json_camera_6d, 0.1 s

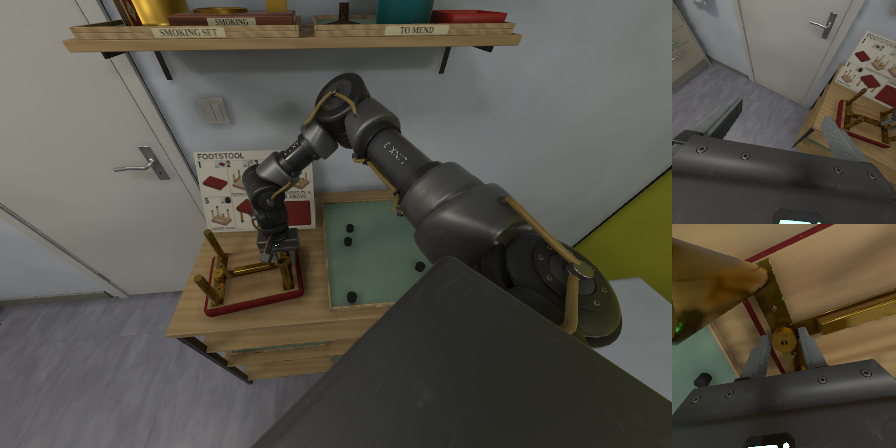R -160 112 703, 1 69 73, -99 9 -7, 40. L -574 164 143, -39 -10 91, 90 -24 36, 110. Base. Head -41 46. Camera 1482, 0 -69 -72
{"right": {"position": [-0.160, 0.112, 0.703], "rotation": [0.114, 0.723, -0.682, -0.993, 0.088, -0.073], "gripper": 0.040}, "left": {"position": [-0.574, 0.164, 0.143], "rotation": [-0.186, -0.965, -0.188, 0.901, -0.243, 0.359], "gripper": 0.110}, "base": [0.000, 0.000, 0.000], "head": [-0.715, 0.804]}

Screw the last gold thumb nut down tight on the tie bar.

{"right": {"position": [-0.160, 0.112, 0.702], "rotation": [0.117, 0.722, -0.681, -0.993, 0.091, -0.074], "gripper": 0.025}, "left": {"position": [-0.574, 0.164, 0.143], "rotation": [-0.186, -0.965, -0.187, 0.901, -0.243, 0.359], "gripper": 0.110}, "base": [0.000, 0.000, 0.000], "head": [-0.713, 0.804]}
